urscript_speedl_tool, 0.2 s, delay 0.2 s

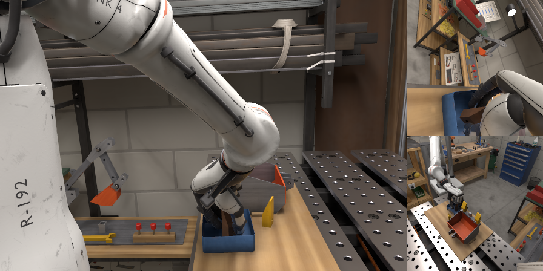R 38 371 667, 29 92 27, -66 -1 75, 32, tips 21 40 177, 33 93 179, 9 93 178, -14 57 90, -31 56 81. Base. Camera 1373, -1 24 97, 100 5 0

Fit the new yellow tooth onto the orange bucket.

speedl(in_tool([-0.075, 0.023, -0.146, -0.11, 0.21, -0.18]), a=5)
rq_move(194)
set_thumb([0.000, 0.000, 0.000])
set_index([0.000, 0.000, 0.000])
set_middle([0.000, 0.000, 0.000])
set_ring([0.000, -0.002, 0.007])
set_little([0.004, -0.004, 0.008])
set_base([0.000, 0.000, 0.00])
